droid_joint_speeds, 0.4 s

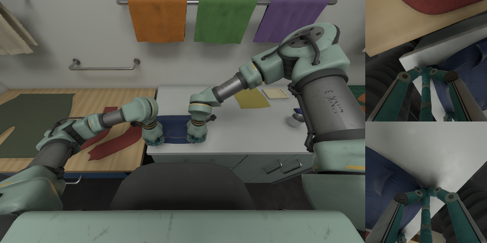R joints 106 14 -130 115 -106 60 78, 405 -64 435, 0 0 -100, -100 -3 0, 1, tips 0 -8 147, 9 6 147, -6 2 146. L joints 59 33 -69 123 118 -132 -40, 388 127 435, -1 -1 -100, 99 17 -1, 0, tips 0 8 146, 6 -2 147, -5 -3 148. Torso joints 343. Base. Head 0 52. Camera 100 0 970, 62 0 -79, 0 -100 0

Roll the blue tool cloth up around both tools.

[0.03, 0.01, 0.01, 0.06, -0.02, 0.01, 0.05, 0.93, 0.000, 0.018, -0.011, -0.024, -0.014, -0.020, 0.025, -0.014, -0.020, 0.04, 0.01, -0.03, 0.05, 0.04, 0.01, 0.05, 0.90, 0.000, -0.021, -0.014, -0.027, 0.014, -0.023, 0.026, 0.016, -0.025, 0.000, 0.000, 0.000, 0.000, 0.00, 0.00]
